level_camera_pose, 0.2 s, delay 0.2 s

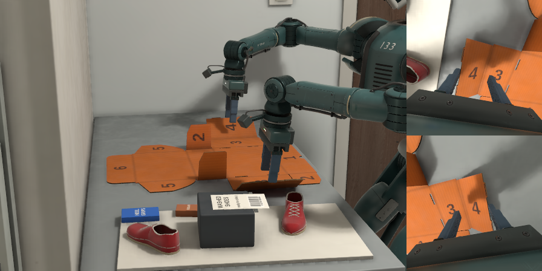R 82 535 1931, -7 99 -7, -15 6 99, 63. L 155 539 1439, -11 99 4, -15 -5 99, 63. Base. Camera 600, 0 30 96, 100 1 0
R521634733493599493485506599063 L539635610489599504485495599063 B500500500

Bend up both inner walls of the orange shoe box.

R520645738493599491485508599062 L540646604489599506485493599062
